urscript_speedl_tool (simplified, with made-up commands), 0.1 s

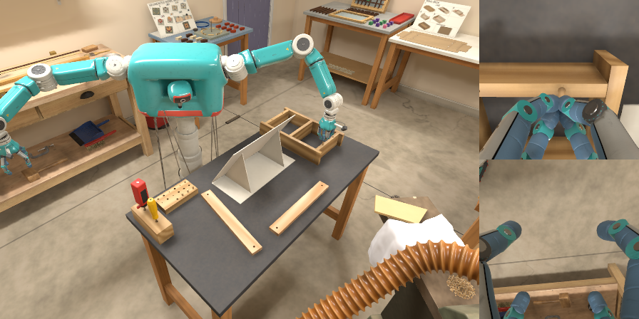R -966 879 992, -1 100 2, -99 -1 11, 92, tips 0 -53 124, 53 0 123, 0 52 123, -53 0 123. L 438 914 1240, 0 100 1, 1 1 -100, 0, tips 0 7 124, 7 0 125, 0 -7 124, -7 0 124. Base. Camera 1033, 0 65 76, 100 -1 0

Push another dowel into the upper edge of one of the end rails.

right: speedl(in_tool([0.000, 0.000, 0.000, 0.00, 0.00, 0.00]), a=5)
right: rq_move(70)
right: set_thumb([0.000, 0.000, 0.000])
right: set_index([0.000, 0.000, 0.000])
right: set_middle([0.000, 0.000, 0.000])
right: set_ring([0.000, 0.000, 0.000])
left: speedl(in_tool([0.000, -0.010, 0.032, 0.00, 0.00, 0.00]), a=5)
left: rq_move(255)
left: set_thumb([0.000, 0.000, 0.000])
left: set_index([0.000, 0.000, 0.000])
left: set_middle([0.000, 0.000, 0.000])
left: set_ring([0.000, 0.000, 0.000])
set_base([0.000, 0.000, 0.00])
